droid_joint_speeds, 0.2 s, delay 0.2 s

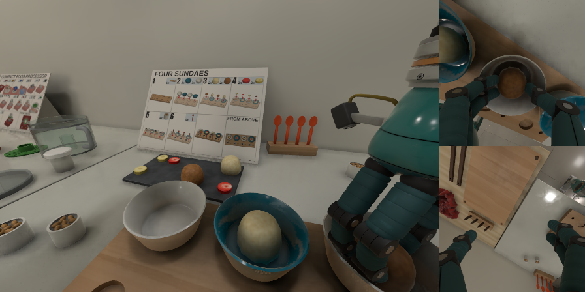R joints 62 135 -38 114 -62 89 70, 271 -503 346, 20 -17 -97, -47 85 -25, 112, tips 0 -65 145, 12 64 147, -12 63 147. L joints 103 19 -86 94 -84 76 35, 342 -102 73, -1 -1 -100, 50 -87 0, 38, tips 0 28 146, 12 -27 147, -12 -26 147. Torso joints 487. Base. Head 16 22. Camera 197 25 221, 89 25 -37, 27 -96 0

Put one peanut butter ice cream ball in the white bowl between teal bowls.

[0.00, -0.01, 0.00, 0.00, 0.00, 0.00, 0.00, 0.11, 0.000, 0.000, 0.000, 0.000, 0.000, 0.000, 0.000, 0.000, 0.000, 0.16, 0.08, 0.17, 0.01, 0.19, 0.16, -0.03, 0.63, 0.000, 0.007, -0.003, 0.000, -0.005, 0.001, 0.000, -0.007, -0.003, 0.000, 0.000, 0.000, 0.00, 0.00, 0.00]
